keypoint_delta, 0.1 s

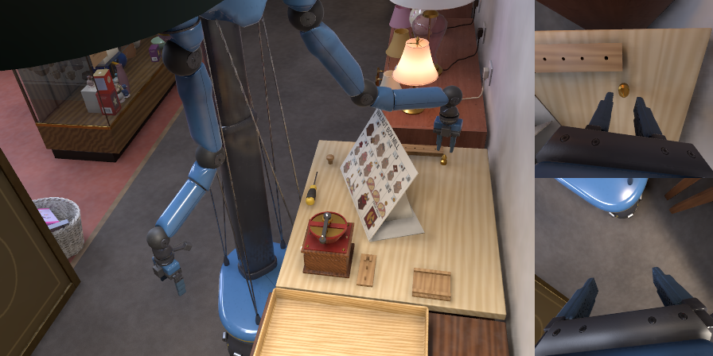R -480 1409 1253, 0 100 0, 71 0 -71, 94. L 555 1234 1686, 0 100 0, 90 0 -43, 37. Base. Camera 2111, -6 61 79, 99 10 0

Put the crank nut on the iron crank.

R500500500 L500522500500501499500501500 B500500500
